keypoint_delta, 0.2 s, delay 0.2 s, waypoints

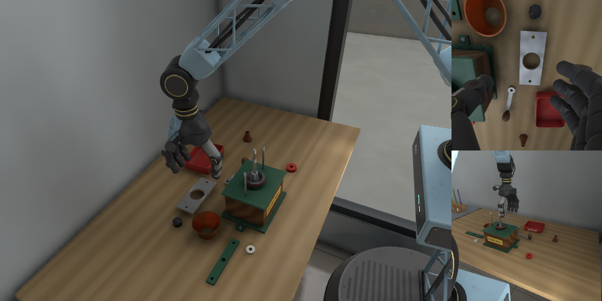R -123 625 700, 1 100 0, -87 1 49, 93, tips 0 -65 176, 30 52 178, 0 52 178, -30 52 178. Camera 767, -4 63 77, 100 6 0

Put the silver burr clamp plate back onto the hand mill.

R489574504484501508512499492t500510500i500495500m500496500r500496500
